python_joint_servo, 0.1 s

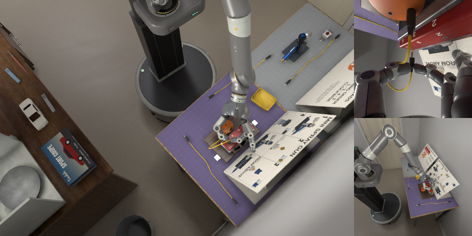R joints -22 46 -20 111 -115 38 57, 716 -120 134, 57 -61 -55, 73 69 0, 4, tips 0 -17 159, 30 93 177, 0 10 161, -30 94 177. Torso joints 841. Base. Camera 903 -377 1388, -30 10 -95, 56 82 -9
arm.servo_j([-0.385, 0.803, -0.345, 1.935, -2.006, 0.671, 0.987])
arm.gripper.move(0.004)
arm.move_thumb(0.000, -0.017, 0.159)
arm.move_index(0.030, 0.093, 0.177)
arm.move_middle(0.000, 0.010, 0.161)
arm.move_ring(-0.030, 0.094, 0.177)
torso.move(0.841)
base.move(0.000, 0.000, 0.000)

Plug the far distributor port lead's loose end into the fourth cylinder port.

arm.servo_j([-0.381, 0.820, -0.340, 1.928, -2.017, 0.671, 1.004])
arm.gripper.move(0.000)
arm.move_thumb(0.000, -0.008, 0.154)
arm.move_index(0.030, 0.094, 0.176)
arm.move_middle(0.000, -0.004, 0.153)
